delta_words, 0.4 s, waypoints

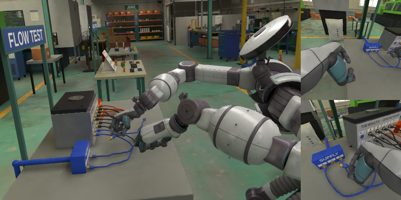R -202 568 1313, -33 80 -50, -79 6 61, 0, tips 25 46 134, 28 65 136, 9 56 78. L -19 460 948, -12 83 55, 98 -1 22, 9, tips 24 -38 133, 26 -79 135, 9 -54 93. Base. Camera 667, -1 28 96, 100 5 0

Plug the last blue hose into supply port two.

R left 5 down 18 near 38 tipnear 2 cw 27t502516491i503485490m500500500 L right 0 tipaway 0 open 1t500500500i499499500m500500500 B500500500
